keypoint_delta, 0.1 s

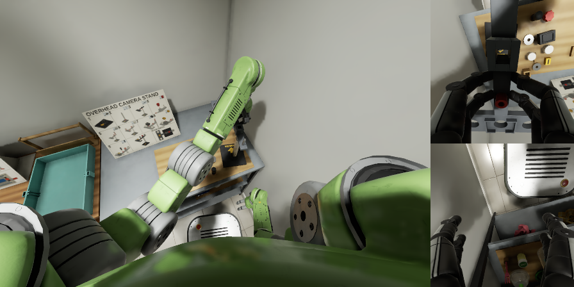R 222 1019 146, 0 100 0, -99 0 -13, 126, tips 18 -74 147, 18 74 147, -18 74 147, -18 -74 147. L 91 504 428, -2 99 13, -99 0 -16, 21, tips 18 18 145, 18 -19 146, -18 -19 145, -18 18 146. Base. Head -7 59. Camera 1666, 0 86 52, 100 0 0

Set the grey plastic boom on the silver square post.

R500500500t500500500i500500500m500500500r500500500 L506508502516500505487500500t501467481i500547468m501546469r501455469 B500500500
